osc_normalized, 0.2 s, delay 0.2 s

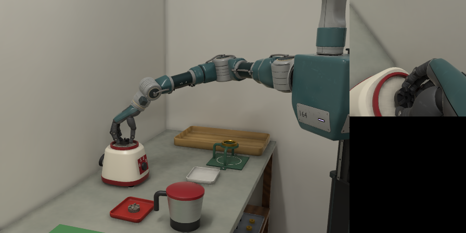R 535 -515 158, -1 0 -100, 94 -33 -1, 32, tips 15 22 125, 21 69 126, 4 69 126, -13 66 122, -28 67 109. Base. Camera 795 839 579, -32 -92 -23, -95 33 0

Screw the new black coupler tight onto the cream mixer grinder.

[0.005, -0.001, 0.003, -0.012, -0.008, -0.583, 0.66, 0.002, 0.021, -0.003, -0.002, -0.020, -0.005, 0.000, -0.014, 0.000, 0.000, 0.000, 0.000, 0.000, 0.000, 0.000, 0.000, 0.000, 0.000]
